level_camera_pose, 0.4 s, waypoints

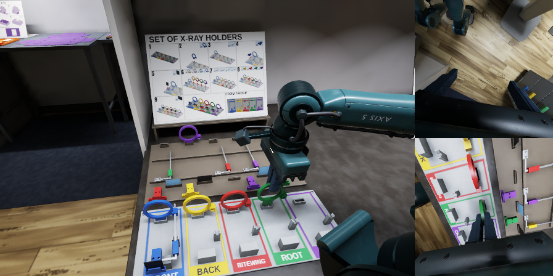R 152 363 304, 0 100 1, -15 -1 99, 5. L -455 219 -47, 0 100 0, -87 0 -49, 110. Base. Head -29 37. Camera 462, 0 60 80, 100 0 0
R538591326500600501485499599005 L386555238500600500413500451110 B500500500 E500500

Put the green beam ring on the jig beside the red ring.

R538593326500600500485500599000 E501500
